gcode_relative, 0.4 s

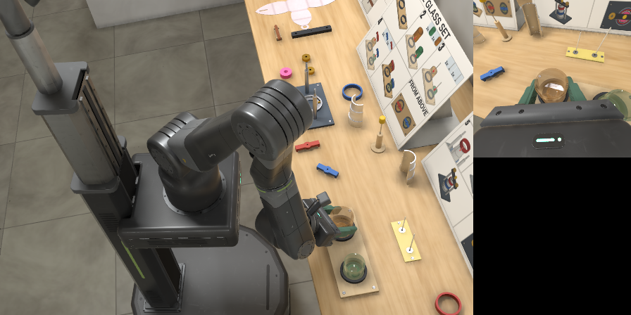R 431 -91 48, 69 39 -61, 50 -87 1, 55. Camera 332 -775 1226, -12 60 -79, 99 4 -11

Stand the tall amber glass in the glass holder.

G91 G1 X0.3 Y0.8 Z-0.1 A0.0 B0.0 C0.0 S78.0
